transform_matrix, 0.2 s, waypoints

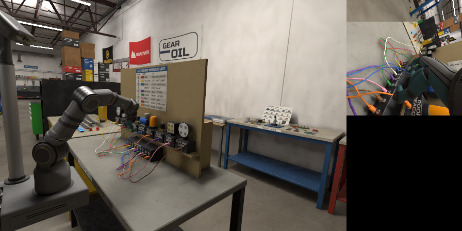R 508 172 1094, 29 2 -96, 1 100 3, 28, tips 13 11 91, 13 68 91, 5 37 63. Base. Camera -34 -882 1383, 64 75 -15, 76 -65 4
matrix: -0.956 0.012 0.293 0.508 0.020 1.000 0.022 0.172 -0.292 0.027 -0.956 1.094; gripper: 0.028; thumb: 0.013 0.011 0.091; index: 0.013 0.068 0.091; middle: 0.005 0.037 0.063
base: 0.000 0.000 0.000

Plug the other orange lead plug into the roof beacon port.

matrix: -0.960 0.012 0.280 0.463 -0.001 0.999 -0.048 0.172 -0.280 -0.046 -0.959 1.104; gripper: 0.029
